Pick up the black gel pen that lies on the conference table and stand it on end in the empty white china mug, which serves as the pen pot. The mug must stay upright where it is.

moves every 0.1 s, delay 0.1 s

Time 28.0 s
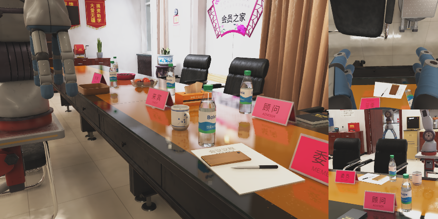C514 R446516371500600499451501587126t518426647i518574647m482574647r482426647e397408438

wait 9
R501501501
R508505505500501500500t500504500i500496500m500496500r500504500
R518511511500503501500t500507500i500493500m500493500r500507500
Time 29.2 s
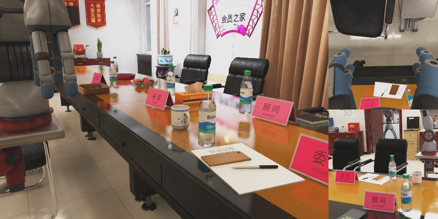C514 R446517371500600499451501587126t518426647i518574647m482574647r482426647e397408438

R529518518500505501500t500510500i500490500m500490500r500510500
R536523523500506501500t500510500i500490500m500490500r500510500
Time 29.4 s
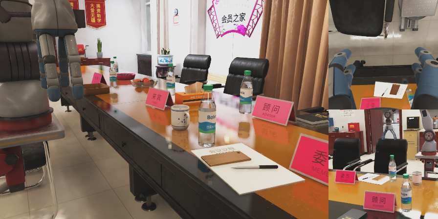C514 R451520374499600499453500588121t518431647i518568647m482568647r482432647e400409437

R542526526500506501500t500509500i500489500m500489500r500511500
R546528528500506501500t500507500i500489500m500489500r500511500
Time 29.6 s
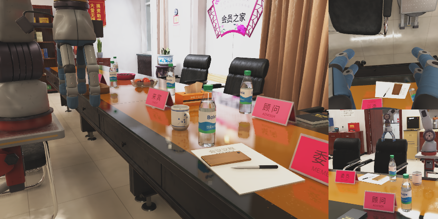C514 R459525379498600499457500590108t518438647i518562647m482562647r482438647e406410435

R547529529499506501500t500505500i500489500m500489500r500511500
R547529530499505501500t500505500i500489500m500489500r500511500
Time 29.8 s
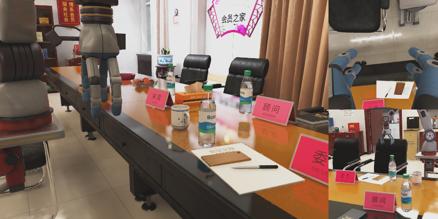C514 R469531385497600499461500592097t518443647i518555647m482555647r482445647e413412434

R547529529500505500500t500506500i500489498m500489498r500511498
R547529529500506500500t500507500i500489494m500489494r500511494
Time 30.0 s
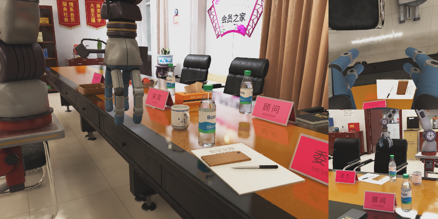C514 R479537392495600498465500594088t518445647i518549647m482549647r482451647e421415433

R546529529500506500500t500508500i500489490m500489490r500511490
R547530529500505500500t500509498i500490487m500490487r500510487
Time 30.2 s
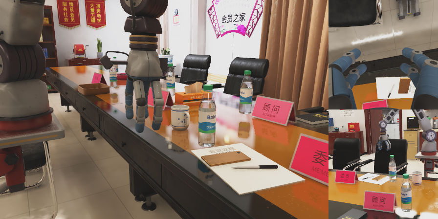C514 R488543398495600498469500595075t518450647i518541644m482541644r482459644e430419433

R547530528500505500500t500509494i500490489m500490489r500510489
R547530529500505501500t500509491i500490493m500490493r500510493
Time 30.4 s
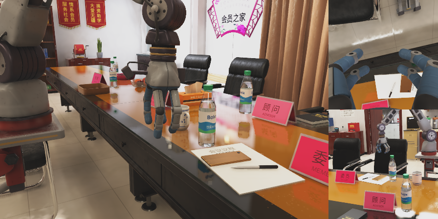C514 R498549404494600498473500596063t518456646i518534635m482534635r482466635e439425434

R546530529500505501500t500509488i500490497m500490497r500510497
R546531529500506500500t500510489i500494499m500494499r500506499
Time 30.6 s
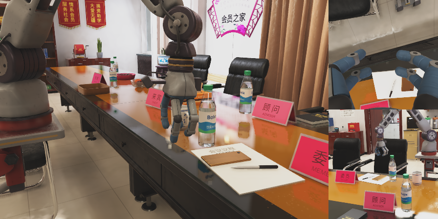C514 R508556411493600498476500597051t518462640i518529631m482529631r482471631e448431435

R546532528500506500500t500510493i500495500m500495500r500505500
R546533528500506501500t500508497i500496500m500496500r500504500
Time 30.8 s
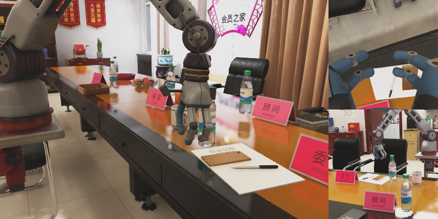C514 R517562417493600498481500598041t518468633i518525631m482525631r482475631e456438437

R545534528500506501500t500506499
R544533527500507500500t500505500
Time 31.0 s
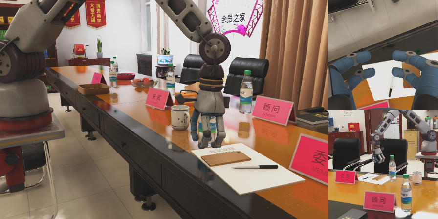C514 R527569423491600499485500599033t518473631i518522631m482522631r482478631e464446440

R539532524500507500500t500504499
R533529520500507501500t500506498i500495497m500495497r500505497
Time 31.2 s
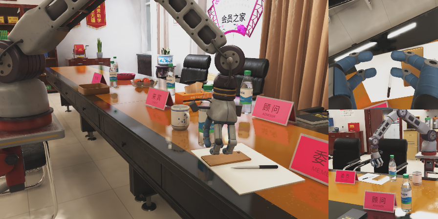C514 R536576429491600499490500600029t518476631i518521631m482521631r482479631e471455442

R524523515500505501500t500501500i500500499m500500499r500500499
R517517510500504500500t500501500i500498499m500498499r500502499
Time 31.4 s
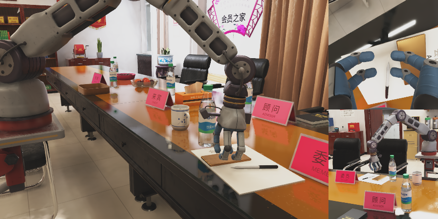C514 R542582433489599499495500600024t518479630i518519630m482519630r482481630e476462444

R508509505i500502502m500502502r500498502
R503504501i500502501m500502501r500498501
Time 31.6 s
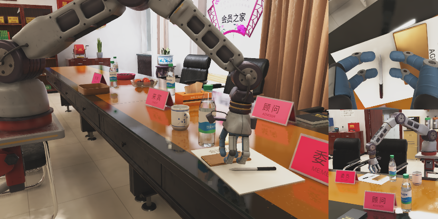C514 R545586435489599500497500600025t518479630i518519630m482519630r482481630e477465444

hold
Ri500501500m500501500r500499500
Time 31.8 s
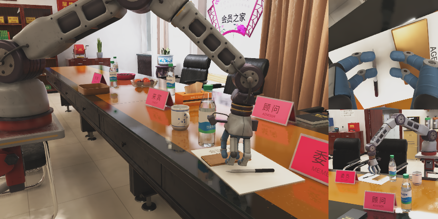C514 R545586435489599500497500600026t518479630i518521631m482521631r482480630e477465444

R499499499
R497497497500501498500
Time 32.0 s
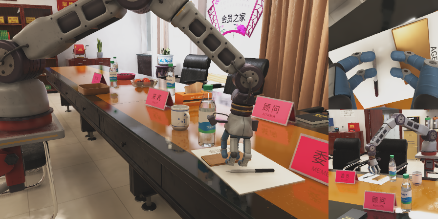C514 R545586435489599500497500600026t518479630i518521630m482521630r482479630e477465444

R493496494500501496500
R490498490500500494500
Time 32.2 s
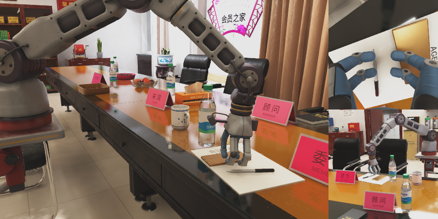C514 R544585434491600500498500600026t518479630i518521630m482521630r482479630e476463444

R489502489500500494500
R491504491500500495500
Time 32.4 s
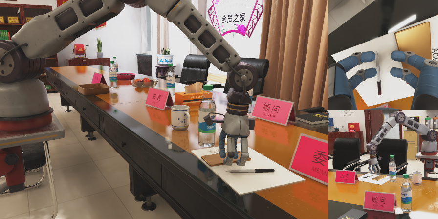C514 R542585432496600500498500600026t518479630i518521630m482521630r482479630e474459442

R495504495500500497500
R497503498500500498500
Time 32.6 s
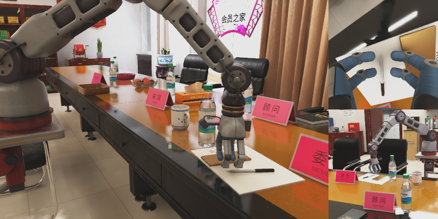C514 R541586430499600500498500600026t518479630i518521630m482521630r482479630e473458441

hold
hold
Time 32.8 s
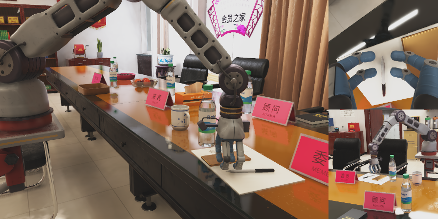C514 R540586430500600500498500600026t518479630i518521630m482521630r482479630e473458441

hold
R501501500500500503500t500501500i500499500m500499500r500501500
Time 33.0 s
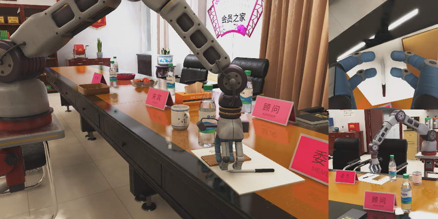C514 R540586430500600500498500600026t518479630i518521630m482521630r482479630e473458441

R501504499500500507500t500504499i500495498m500495498r500505498
R500506499500500510500t500502500i500499500m500499500r500501500
